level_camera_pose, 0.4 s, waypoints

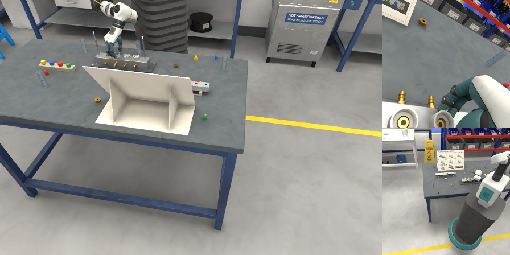R -405 742 1299, 0 100 -3, -58 -2 -82, 27, tips 15 24 124, 24 67 125, 6 66 125, -10 43 56, -22 42 51. Base. Camera 1663, 1 71 70, 100 -1 0
R399686575500600497442498418027t500500500i500500500m500500500r500500500l500500500 B500500500

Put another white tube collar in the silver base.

R399687575501600497442498418012t502513497i499492498m500495498
